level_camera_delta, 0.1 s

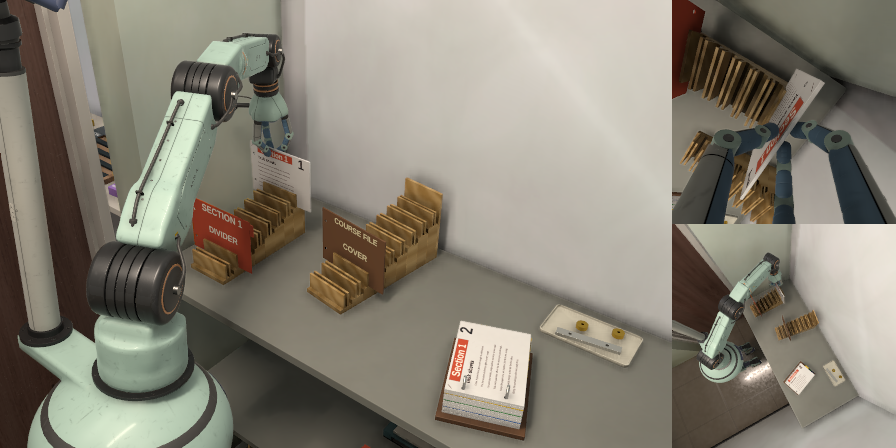R -155 723 1518, 4 100 5, 62 -6 78, 16, tips 0 -15 146, 14 8 147, -14 8 147. Base. Camera 949, 0 53 85, 100 0 0

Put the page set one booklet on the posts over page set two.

R501502500500500500490t500504501i495497500m505497500
